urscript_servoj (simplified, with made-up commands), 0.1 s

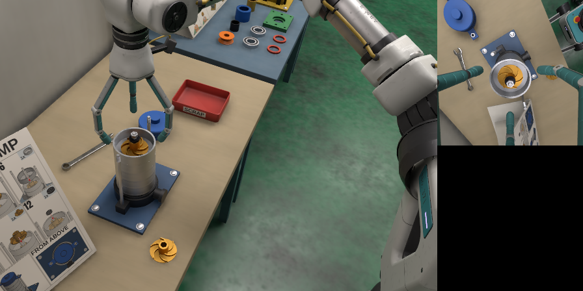R joints 120 34 -100 102 110 -89 -51, 601 -110 996, 0 0 -100, -45 89 0, 105, tips 0 -59 199, 51 29 199, -51 30 199. Torso joints 263. Base. Camera 328 430 1573, 12 -69 -71, -95 -29 12
servoj([2.1016, 0.5993, -1.7479, 1.7829, 1.9127, -1.5605, -0.8863])
rq_move(101)
set_thumb([0.000, -0.059, 0.199])
set_index([0.051, 0.029, 0.199])
set_middle([-0.051, 0.030, 0.199])
set_torso([0.263])
set_base([0.000, 0.000, 0.0000])

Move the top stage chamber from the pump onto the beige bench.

servoj([2.1017, 0.5985, -1.7486, 1.7815, 1.9137, -1.5602, -0.8804])
rq_move(100)
set_index([0.052, 0.029, 0.199])
set_middle([-0.052, 0.029, 0.199])
